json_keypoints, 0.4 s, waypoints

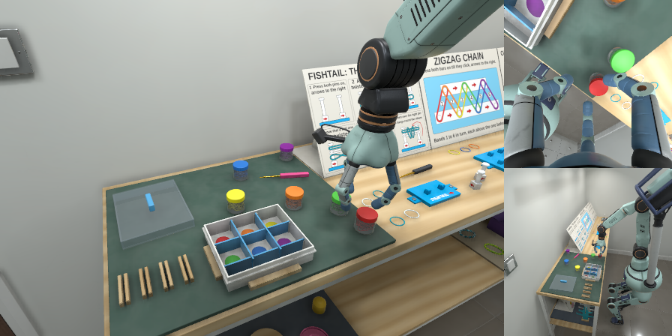R 301 -42 98, 1 2 -100, 23 -97 -2, 52, tips 0 -34 147, 30 17 147, -30 17 146. Base. Camera -40 334 440, 79 -35 -51, -41 -91 0
{"arm": {"points": [300.7, -44.2, 217.8, 293.2, -6.7, 98.5, 309.8, -77.0, 97.2], "thumb": [0.0, -34.0, 146.5], "index": [29.6, 17.4, 146.6], "middle": [-29.7, 16.8, 146.4]}, "base": [0.0, 0.0, 0.000]}

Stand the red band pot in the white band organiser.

{"arm": {"points": [297.3, -74.6, 199.9, 288.1, -40.4, 79.7, 307.1, -110.0, 80.0], "thumb": [0.0, -34.1, 146.5], "index": [29.8, 17.3, 146.6], "middle": [-29.7, 16.6, 146.3]}, "base": [-0.4, 0.4, 0.000]}
